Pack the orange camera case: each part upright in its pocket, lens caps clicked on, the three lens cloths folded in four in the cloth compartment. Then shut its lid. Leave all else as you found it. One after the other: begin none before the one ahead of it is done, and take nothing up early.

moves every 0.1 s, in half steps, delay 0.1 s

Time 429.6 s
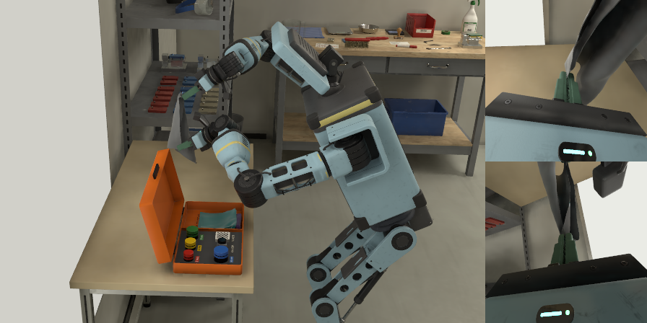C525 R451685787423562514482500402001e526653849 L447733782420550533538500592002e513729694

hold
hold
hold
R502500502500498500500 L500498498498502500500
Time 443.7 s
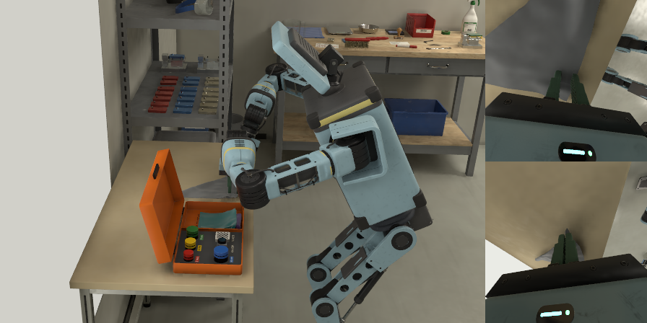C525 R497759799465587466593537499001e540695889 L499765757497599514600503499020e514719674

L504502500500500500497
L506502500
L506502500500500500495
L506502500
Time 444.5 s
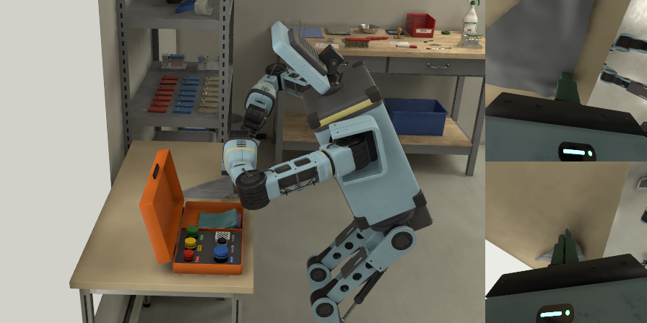C525 R496759799465587466593537499001e540695889 L501765757497599514600503499000e514719673

hold
hold
L500500502
L500496502500500500508
L498492504500500498500
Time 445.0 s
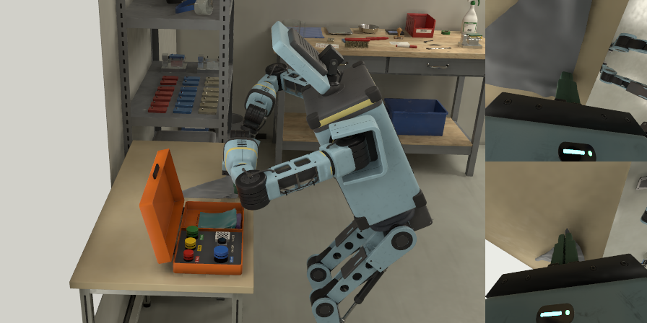C525 R496759799465587466593537499001e540695889 L502765757497599514600503499000e514720673

L496488504500500498515e494486504
L490490504500500496500
L484496505500500496516
L480498507502500496500
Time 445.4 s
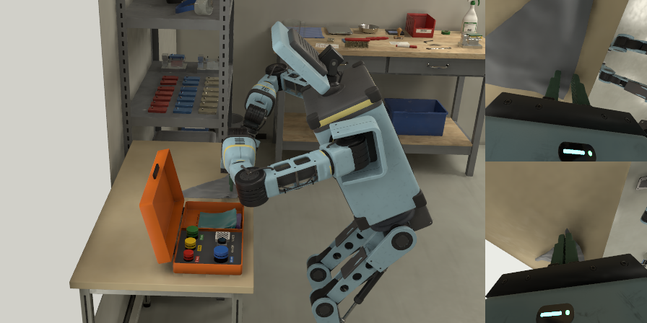C525 R497759799465587466593537499001e540696889 L500763758500599513600500499028e513718674

L480500505502500496503
L488504502500500498500
L496506502
L500508502
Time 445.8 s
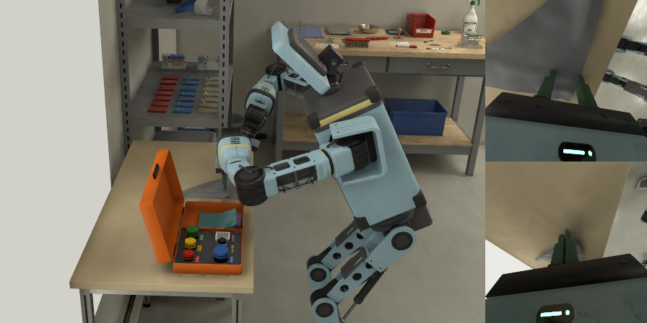C525 R496759799465587466593537499001e540696889 L497763759502599514600498499038e513717676

L500508500
L500506500
L500506500
L500504500
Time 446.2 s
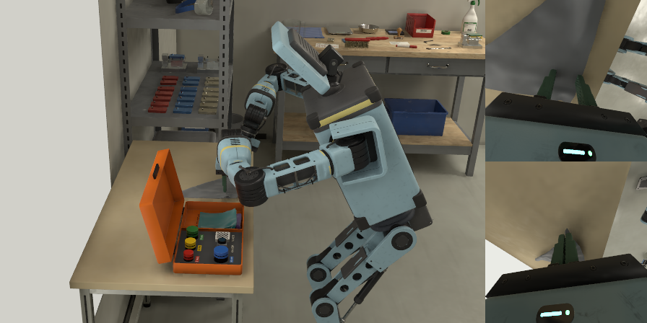C525 R496759799465587466593537499001e540696889 L497765759502599514600499499038e513718676

hold
hold
L502502500500500500496
L504502500500500500493
L504502500
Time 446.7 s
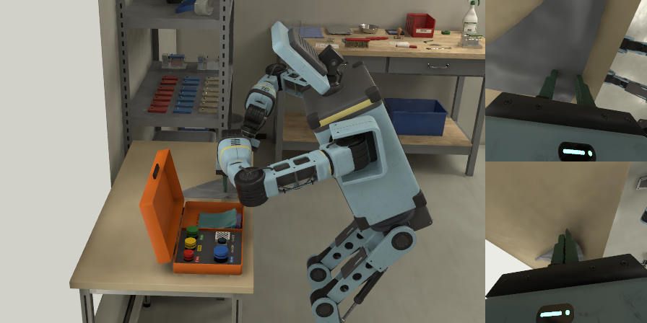C525 R496759799465587466593537499001e540696889 L497765759501599514600499499031e513718676

L504502500500500500496
L506502500
L506502500500500498496
hold
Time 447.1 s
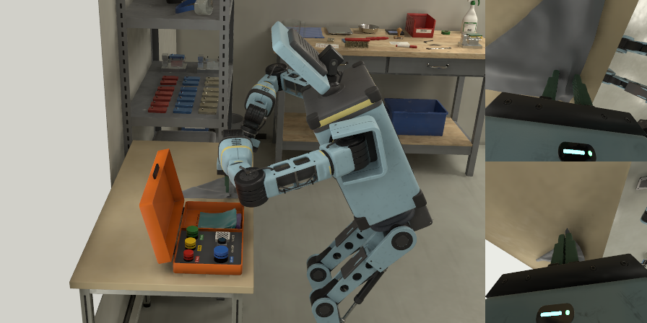C525 R497759799465587466593537499001e540696889 L498765759501599514600499499027e513718676

L504502500
hold
hold
hold
L502502500500500500496
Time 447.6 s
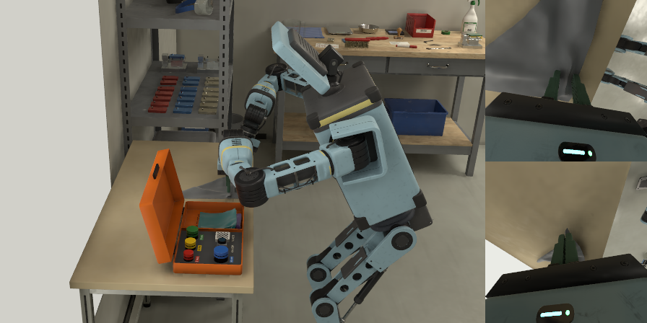C525 R497759799465587466593537499001e540696889 L499765759502599514600498499023e513719676

L504502500500500500493
L506502500
L506502500500500500496
L506502500
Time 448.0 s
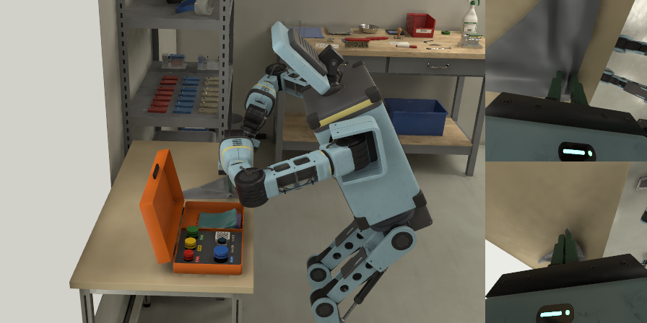C525 R497759799465587466593537499001e540696889 L500765759501599514600499499012e513719675

L504502500500500500495
L506502500
L506502500500500500497
L506502500
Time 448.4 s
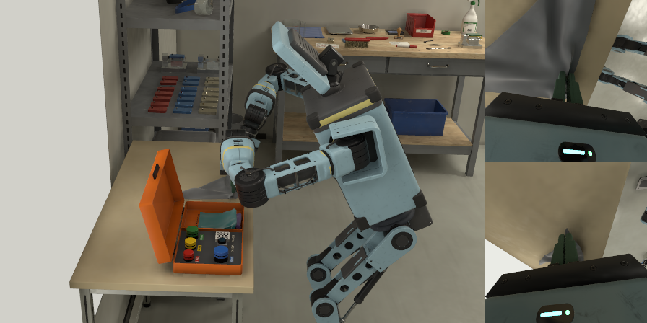C525 R497759799465587466593537499001e540696889 L501765759501599514600499499002e513719675

L506502500
hold
hold
hold
R500496500500500498500 L498496500
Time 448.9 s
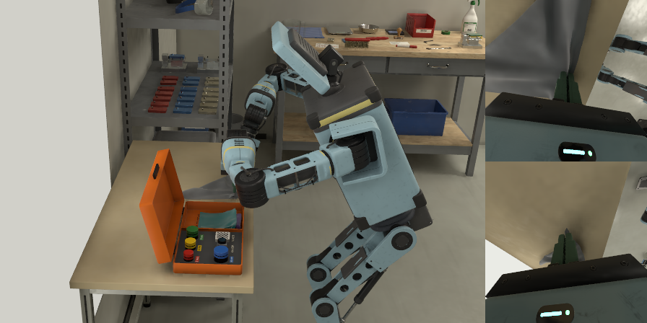C525 R497759799465587466593537499001e540696889 L501765759501599514600499499002e513719675

R498490500500500496500 L496488500500500502500
R496478500502500490500 L492474500502500504500
R494468500501500484500 L490460500502500506500
R492458500499500480500 L486448498502500510500
